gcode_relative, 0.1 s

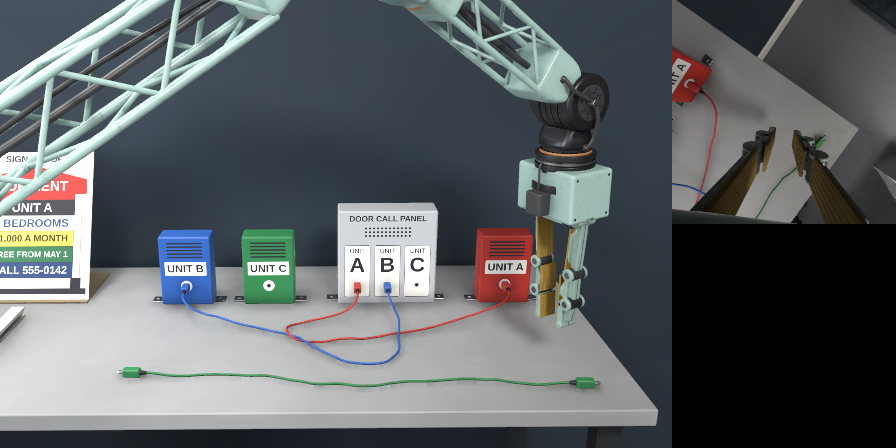R 914 -441 95, 4 -2 -100, -48 -88 -1, 34. Base. Camera -195 -757 584, 79 53 -30, 56 -83 0

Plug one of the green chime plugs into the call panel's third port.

G91 G1 X-8.0 Y-7.9 Z-2.7 A-0.2 B0.3 C-4.2 S33.8
